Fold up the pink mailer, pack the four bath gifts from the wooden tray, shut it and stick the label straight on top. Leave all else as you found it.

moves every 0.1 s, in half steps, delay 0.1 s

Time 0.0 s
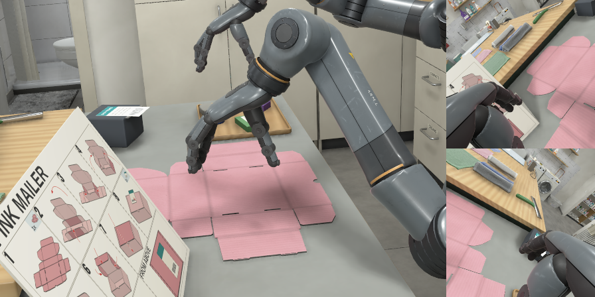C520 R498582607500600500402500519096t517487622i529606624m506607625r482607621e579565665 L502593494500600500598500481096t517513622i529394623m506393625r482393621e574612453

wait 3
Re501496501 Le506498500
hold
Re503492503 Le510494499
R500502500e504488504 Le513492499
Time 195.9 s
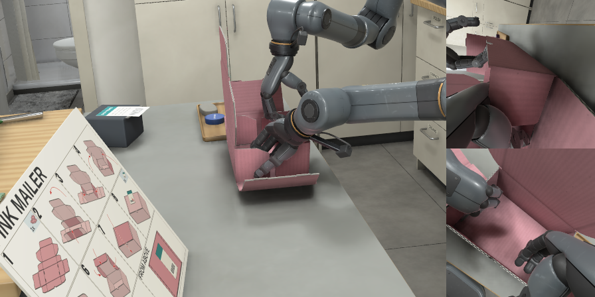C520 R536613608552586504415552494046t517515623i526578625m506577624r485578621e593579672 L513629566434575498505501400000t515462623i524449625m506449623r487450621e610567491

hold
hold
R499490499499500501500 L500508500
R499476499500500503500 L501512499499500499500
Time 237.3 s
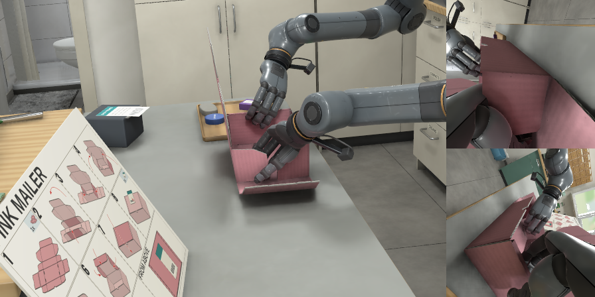C520 R517619623450586492508495400024t517526623i525568624m506567625r486567621e614574690 L513630566433574497505500400001t512477624i523464617m506456619r487454619e611567492

R496460452509498459500t500505499i500497500e410504477
R490480433506500456500t500508498i500496499m500497499e404506458
R487498427504500461500t500499500i500500501m500499500
R488522437503498468500i500501501
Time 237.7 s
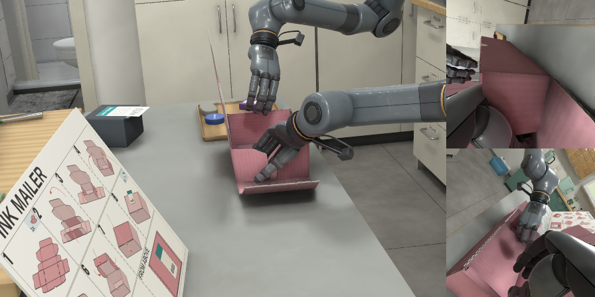C520 R517610613477597498507499400018t517531623i525565624m506566624r486566621e597575685 L513630566433574496505500400001t512477624i523464617m506456619r487454619e611567492

R490546457502500476500i500502501m500501501
R492560477501500483500
R493564490499500490500
R494560497499500496500
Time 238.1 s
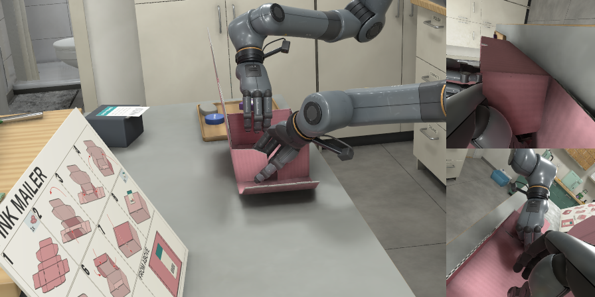C520 R516619603497600500508500400022t517528623i525566625m506566625r486566621e585575676 L513630566433574497505500400001t512477624i523464617m506456619r487454619e611567492

R496554498500500497500
R496542498
R499530499
R500524500
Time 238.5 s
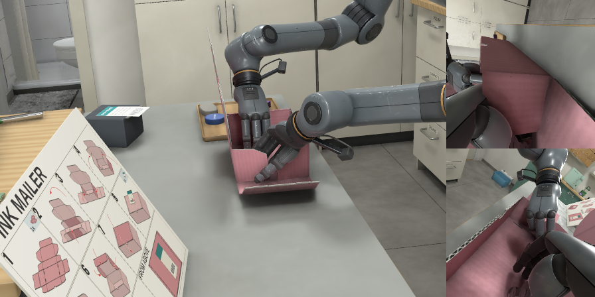C520 R515630603500600499508499400022t517527623i525566625m506566625r486566621e585576673 L513630566433574497505500400001t512477624i523464617m506456619r487454619e611567492

R500526500
hold
hold
R500526503t499501501 L499512499t501495500i500503498
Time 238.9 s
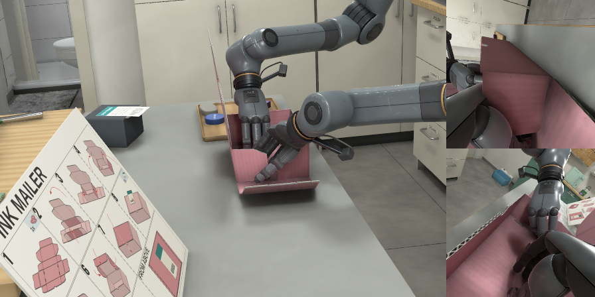C520 R515631603499600500508500400022t517527623i525566625m506566625r486566621e584576672 L513630566433574497505500400001t512477624i523464618m506456619r487454619e611567492

R500526503 L500508497t500498500i500501499
Ri500501500 L499506499t500501500i500499500m500499500r500499500
L499502499t500501500i500499500m500498500r500498500
L499498499t500502499i500498500m500497500r500497500
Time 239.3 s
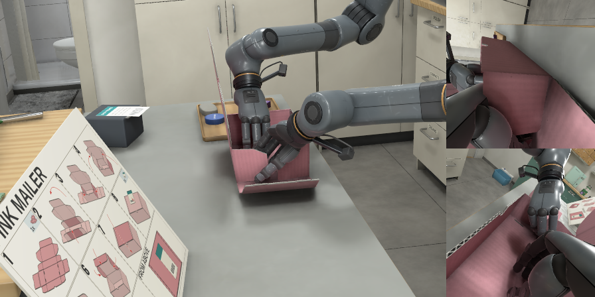C520 R515631603499600501508501400022t517527624i525566625m506566625r486566621e584576673 L513630566433574496505500400003t512479624i523463618m506455619r487454619e611567492

L499496499t500502500i500498500m500497501r500497500
L499492499503498500500t501505500i501491502m500491502r499492501
Rt498501500 L499486499507498493500t503507499i502480504m500483503r498481502
L499482499512500486500t504509499i503470506m500480503r498477502
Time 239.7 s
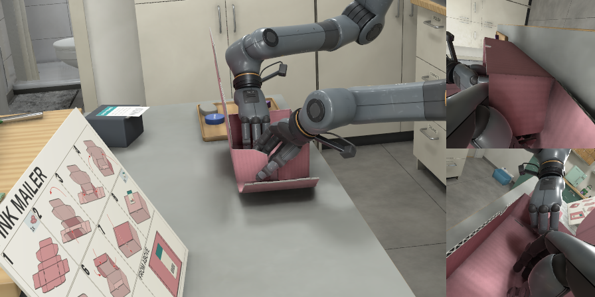C520 R515631603499600501508501400022t517527624i525566625m506566625r486566621e584576673 L514628566433574497506501400013t512482624i523457619m506449621r487447619e612567492

L499482499512500481500t503504499i502477504
L500480497513500479500t502500500i502482503m500486502r499489500
Rt498502500 L504480499516502477500t501496500i501491501
L510482499521504472500t501495500r500497500
